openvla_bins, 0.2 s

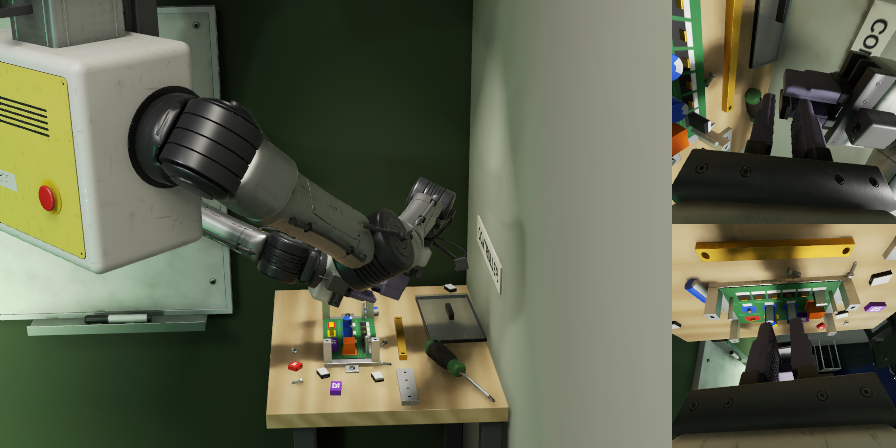R 97 117 1945, -40 89 24, 19 33 -92, 15. L 63 115 1930, 90 32 30, 40 -89 -23, 20. Base. Camera 884, -2 -94 -34

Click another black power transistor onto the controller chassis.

128 128 128 128 128 128 25 128 128 128 128 128 128 0 128 128 128
